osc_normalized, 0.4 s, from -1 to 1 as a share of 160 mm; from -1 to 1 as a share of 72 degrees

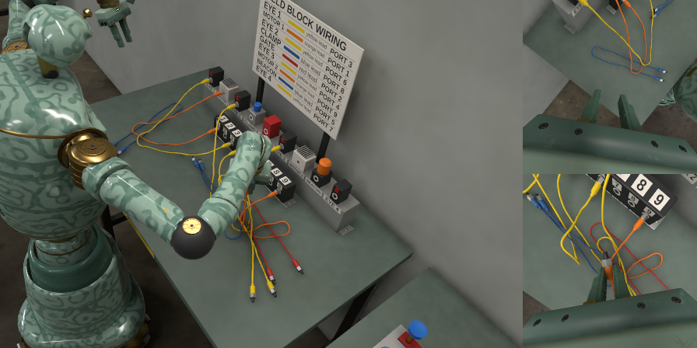R 450 -372 987, 14 17 -98, 77 -64 -1, 13. L 412 311 1115, 16 -30 -94, -89 -45 -1, 32. Base. Camera -125 -1019 1937, 49 51 -71, 79 -60 12

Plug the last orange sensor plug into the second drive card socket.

[0.467, 0.065, 0.035, 0.000, -0.001, -0.505, 1.00, 0.000, 0.000, 0.000, 0.000, 0.000, 0.000, 0.43, 0.000, 0.000, 0.000]
